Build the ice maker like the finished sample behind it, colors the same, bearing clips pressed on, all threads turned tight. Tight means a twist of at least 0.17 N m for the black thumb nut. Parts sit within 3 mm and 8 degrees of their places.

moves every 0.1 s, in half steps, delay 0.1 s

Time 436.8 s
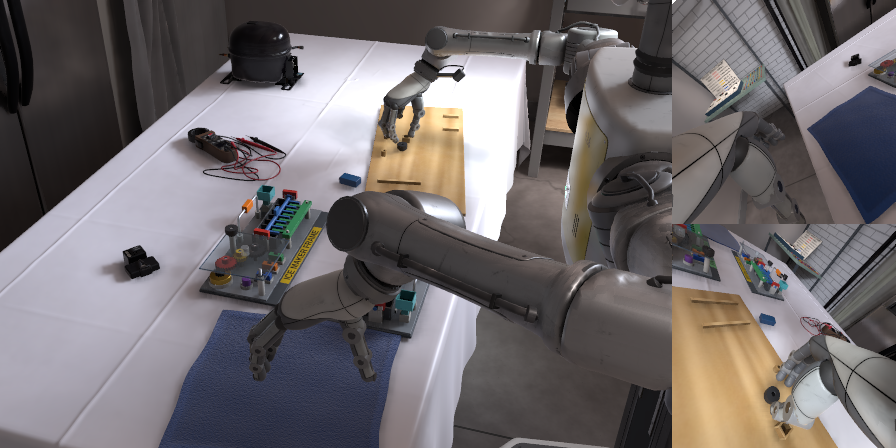C534 R543712668500600500407500462030t515528634i525574636m507574635r489544571e638648635 L495660413500600500599500484104t509510633i525388635m506387635r489387631e571593339

hold
hold
R500504496
R503510494
R503516494e500502500
R502518496
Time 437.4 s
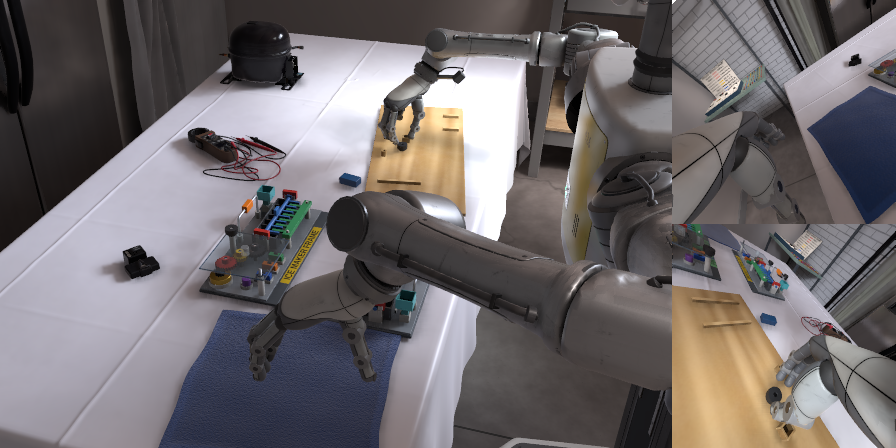C534 R543713668500600500407500462030t515528634i525574636m507574635r489544571e638649635 L495660413500600500599500484104t509510633i525388635m506387635r489387631e571593339

R500516498
R500512498
R502508498
R502506498
hold
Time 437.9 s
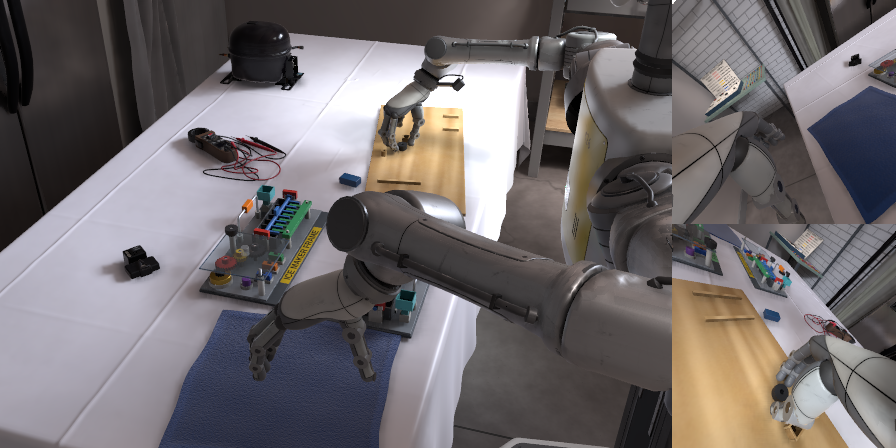C534 R543717667500600500407500462030t515528634i525574636m507574635r489544571e638650635 L495660413500600500599500484104t509510633i525388635m506387635r489387631e571593339

hold
hold
Rt500502500i500496500m500496500
Rt501504500i500494500m500495500
Rm500495500
Rt501504501i500494500m500495500
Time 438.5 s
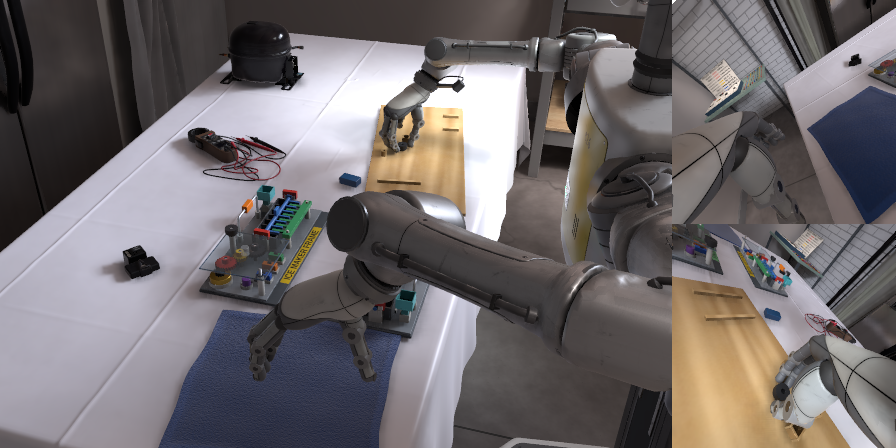C534 R543718667500600500407500462024t515530634i525570636m507570635r489544571e638651635 L495660413500600500599500484104t509510633i525388635m506387635r489387631e571593339

Ri500494500m500495500
Rt500499500i500494500m500494500
Rt500504499i500498499m500498499
Rt501511497i500497498m499498498r500500498
Rt502518495i499496498m499496497r500500497
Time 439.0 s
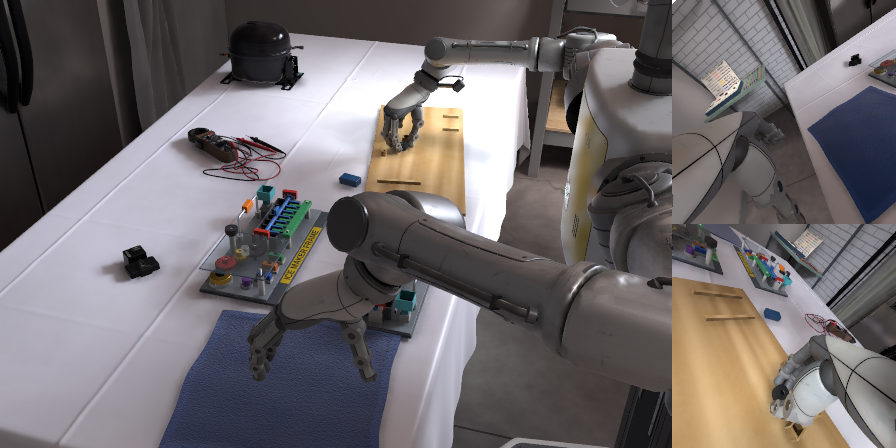C534 R543718667500600500407500462019t515530635i526565636m507566636r489544571e638651635 L495660413500600500599500484104t509510633i525388635m506387635r489387631e571593339

Rt502517495i499494498m499494497r500500497
Rt501515496i499492498r500500497
Rt501513496m500493497r500500497
Rt501513496i498491497r500500497
Rt501513496r500501497
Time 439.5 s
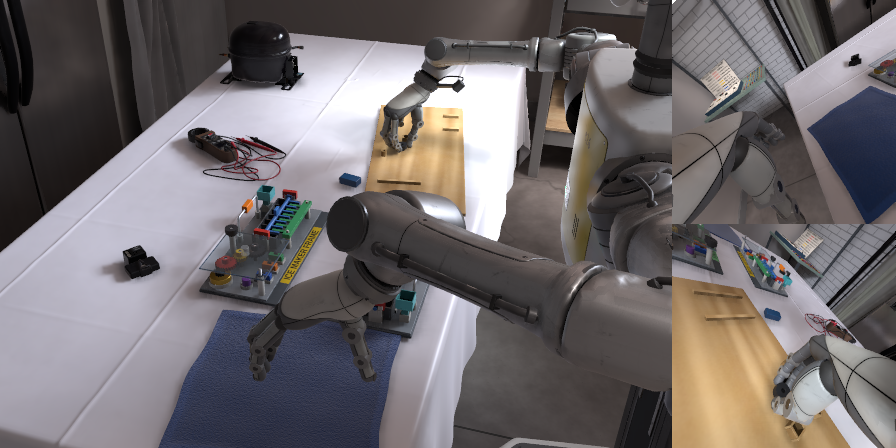C534 R543718667500600500407500462016t516534634i526565636m506567635r489544566e638651635 L495660413500600500599500484104t509510633i525388635m506387635r489387631e571593339

Rt501513496r500501497
R502490500t501514497i499493498r500501497
R502474500t501513497r500501497
R500452496500496500500t501513496
R497434488500488500500t501513496r500501498
